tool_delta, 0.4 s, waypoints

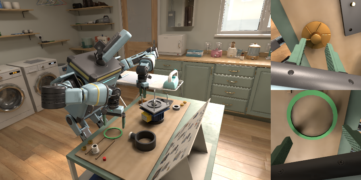R -154 577 837, -5 100 -4, -96 -4 26, 107. L 33 559 1195, 0 100 1, 49 0 -87, 41. Base. Camera 633, -2 39 92, 100 5 0

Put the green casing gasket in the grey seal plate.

R500500500 L500502532500500500500 B500500500
